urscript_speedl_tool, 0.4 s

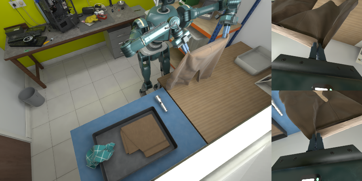R 309 571 655, 54 78 -33, 76 -28 58, 3. L 596 562 797, -8 77 -64, 93 28 22, 4. Base. Camera 1021, -4 84 54, 100 4 0

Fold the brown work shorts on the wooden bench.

speedl(in_tool([-0.047, 0.021, -0.063, 0.00, 0.00, 0.00]), a=5) # right
rq_move(255) # right
speedl(in_tool([-0.047, -0.025, -0.061, 0.00, 0.00, 0.00]), a=5) # left
rq_move(255) # left
set_base([0.000, 0.000, 0.000])
